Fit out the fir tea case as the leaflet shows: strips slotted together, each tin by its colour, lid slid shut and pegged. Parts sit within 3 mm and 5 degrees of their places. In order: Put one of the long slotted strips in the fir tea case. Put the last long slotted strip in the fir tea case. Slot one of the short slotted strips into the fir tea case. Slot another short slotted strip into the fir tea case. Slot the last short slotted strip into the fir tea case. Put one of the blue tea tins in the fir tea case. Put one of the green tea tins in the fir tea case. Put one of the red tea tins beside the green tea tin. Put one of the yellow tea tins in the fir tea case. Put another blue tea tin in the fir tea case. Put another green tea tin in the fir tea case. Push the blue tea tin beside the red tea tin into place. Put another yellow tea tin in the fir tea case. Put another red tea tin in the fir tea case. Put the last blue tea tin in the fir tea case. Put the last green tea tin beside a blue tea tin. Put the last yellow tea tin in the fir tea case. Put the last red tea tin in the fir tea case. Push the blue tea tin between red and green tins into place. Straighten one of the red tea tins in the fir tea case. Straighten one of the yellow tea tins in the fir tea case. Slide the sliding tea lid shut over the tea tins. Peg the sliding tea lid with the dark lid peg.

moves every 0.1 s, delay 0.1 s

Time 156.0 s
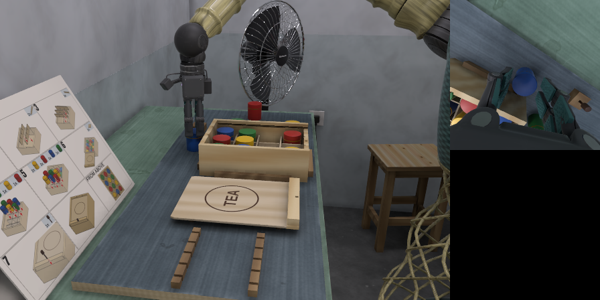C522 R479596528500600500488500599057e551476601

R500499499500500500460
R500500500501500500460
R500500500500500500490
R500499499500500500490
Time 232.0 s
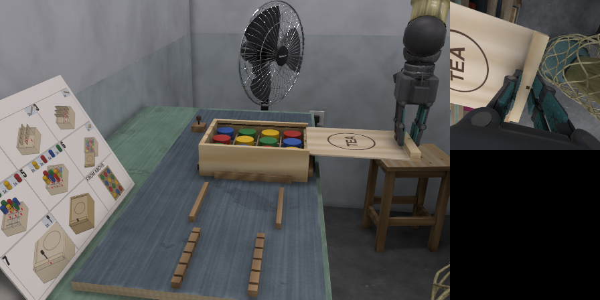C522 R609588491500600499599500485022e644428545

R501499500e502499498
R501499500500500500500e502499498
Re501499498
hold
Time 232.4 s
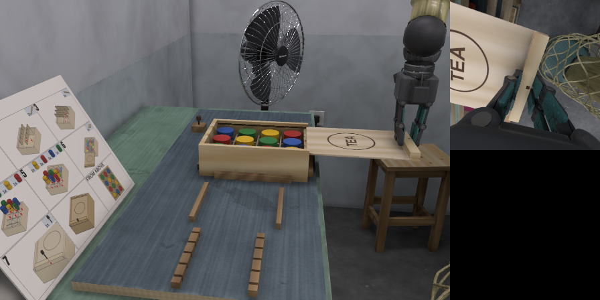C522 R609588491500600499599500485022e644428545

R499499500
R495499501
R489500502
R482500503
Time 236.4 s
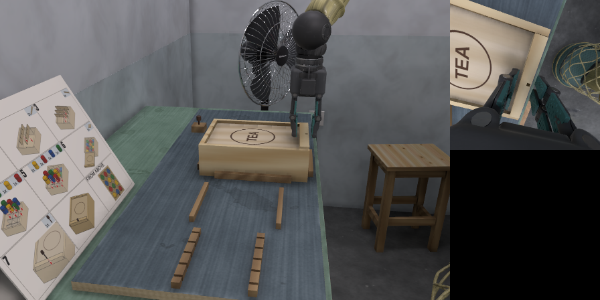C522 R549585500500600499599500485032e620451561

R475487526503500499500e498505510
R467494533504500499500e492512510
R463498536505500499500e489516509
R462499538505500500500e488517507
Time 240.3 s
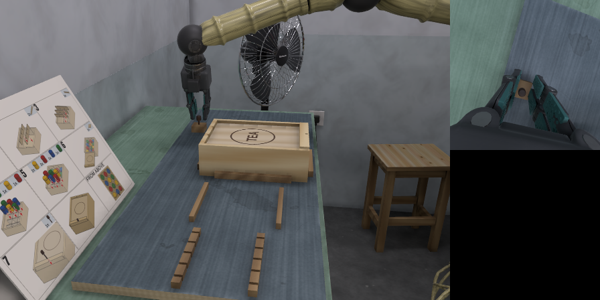C522 R480598569505596527599499485026e592508564

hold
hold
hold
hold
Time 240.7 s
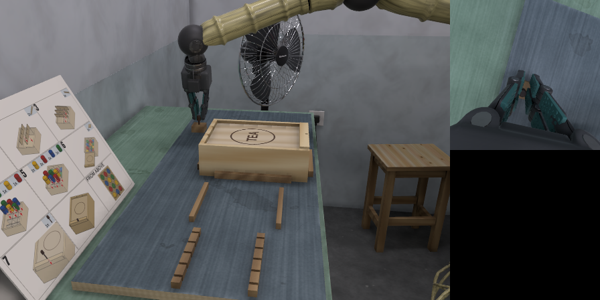C522 R480598569504596527599500485013e593508564

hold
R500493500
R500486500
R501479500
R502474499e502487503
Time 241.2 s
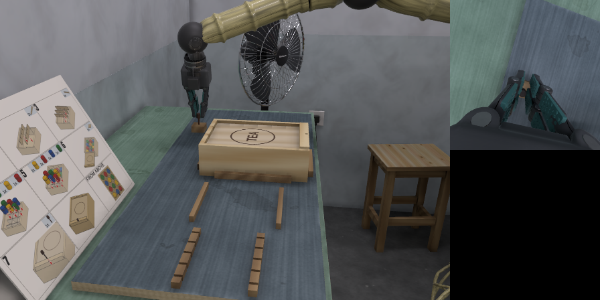C522 R480595569504596527599500485014e593506564

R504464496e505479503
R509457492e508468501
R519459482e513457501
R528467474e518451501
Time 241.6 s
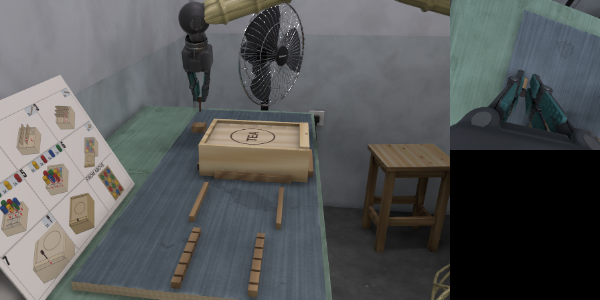C522 R481580568503596527599501485013e596496565

R534480468e519453499
R538491465e519459499
R539498463e518464495
R539500463e517468492
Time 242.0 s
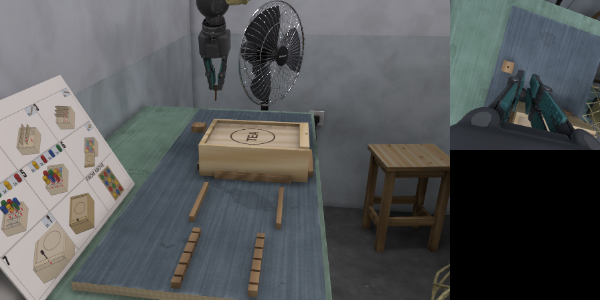C522 R496571555503596528599501486013e605475565

R540501462e516471490
R540501462e515474489
R540501462e515475488
R539501463e514477487
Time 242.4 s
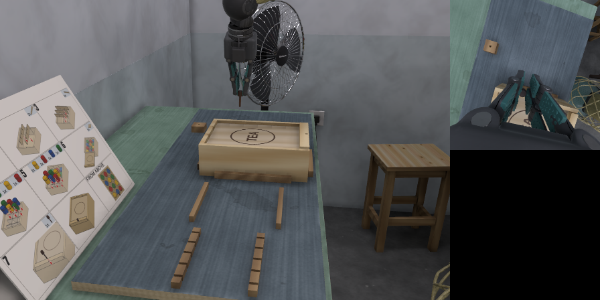C522 R513570539503596527599501486013e612461561

R539500463e514479485
R540501462e514480484
R540501462e514481483
R539501463e513483482
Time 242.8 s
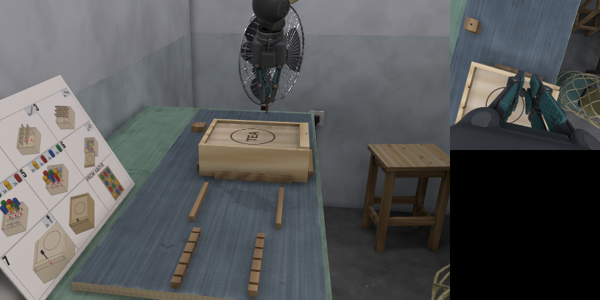C522 R530570523503596527599501486013e619451554

R537503464e512486482
R534505467e510489483
R526507475e506494486
R517508484e502498491
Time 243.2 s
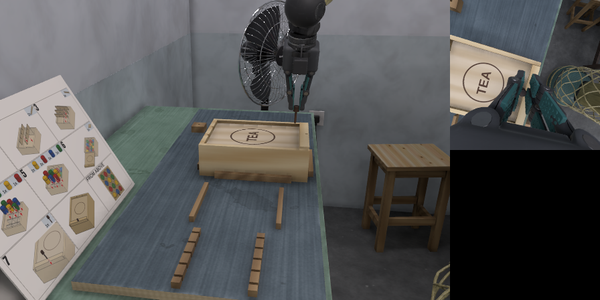C522 R546571508503596527599501485013e625444546

R508508492e499501496
R503506497e498502498
Re498501499
hold
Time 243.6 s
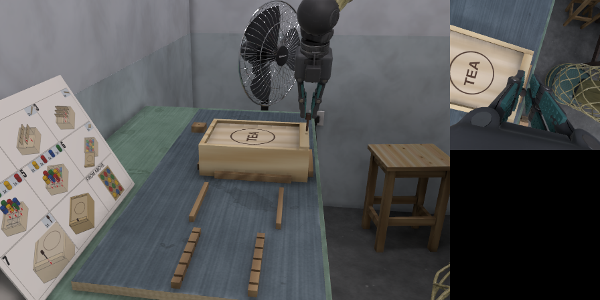C522 R551574504504596527599500485013e625444543

R500500500
hold
hold
hold
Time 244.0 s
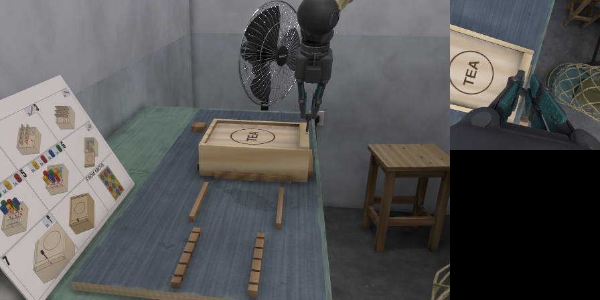C522 R551575503504596527599500485013e625444543

hold
R499501499
R499502499499500499500
R500504499
R500505500499500500500
R500505500
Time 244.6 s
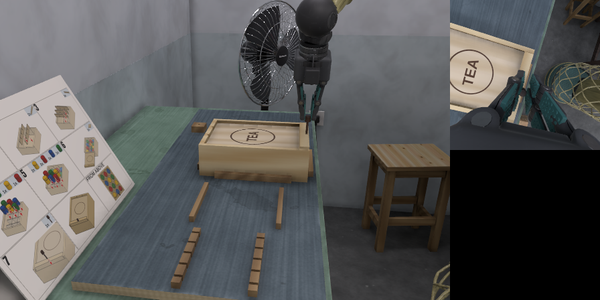C522 R551576503504597526599499485013e624444544

R500504500
hold
hold
hold
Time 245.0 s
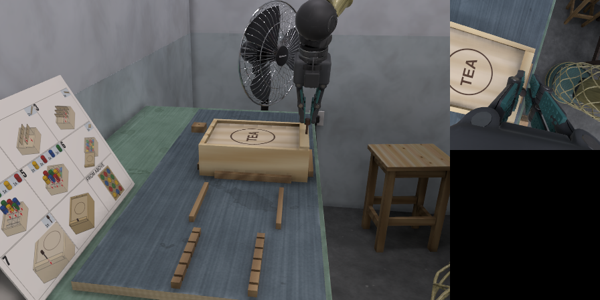C522 R551577503504597525599500485013e624445543

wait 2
R500504500
R500507500e496505501
R500508500
R500508500
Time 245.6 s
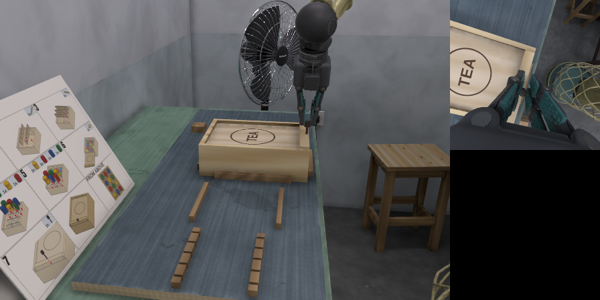C522 R551579503504597525599499485013e623446544

R501508500
R500508500
R500507500
R500506500
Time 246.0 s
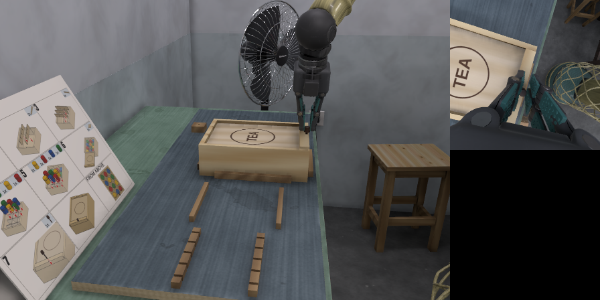C522 R551583503504597525599499485013e622448543

hold
hold
hold
R500501499500500500517
hold
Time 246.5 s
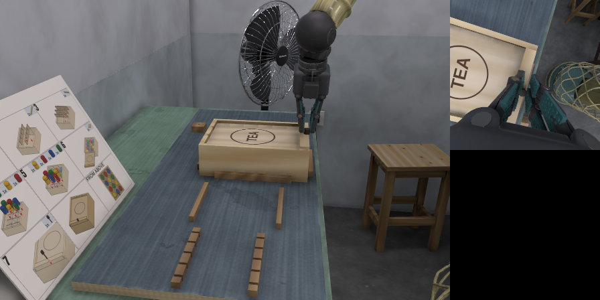C522 R551584503504597525599500485013e621448542

hold
hold
R500496500
R500490500
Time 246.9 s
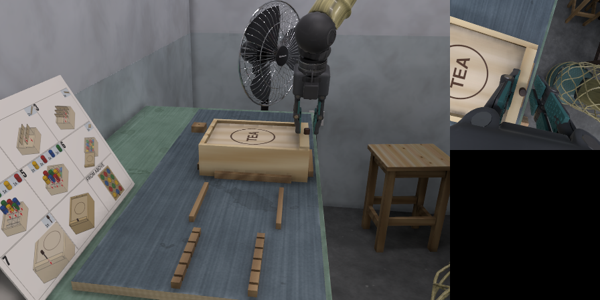C522 R551584503504597525599500485030e621448542

R501482500500500500530e506493506
R501475499e509490507
R500467498e512487506
R500462497e515485505
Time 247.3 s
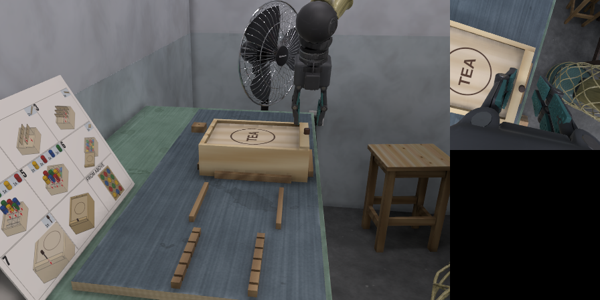C522 R551577503504597525599500485054e624445544

R500464497e514487504
R500472498e510490503
R500481498e506494502
R499489499
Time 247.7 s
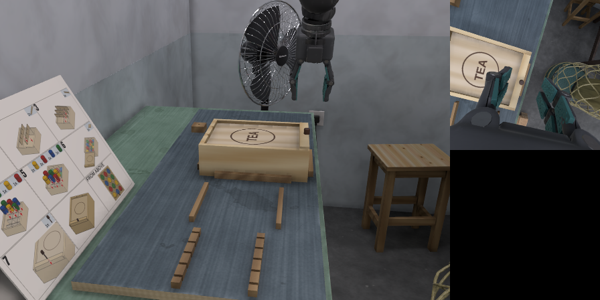C522 R551562502504597525599500485060e630439546

R499495499
hold
hold
hold
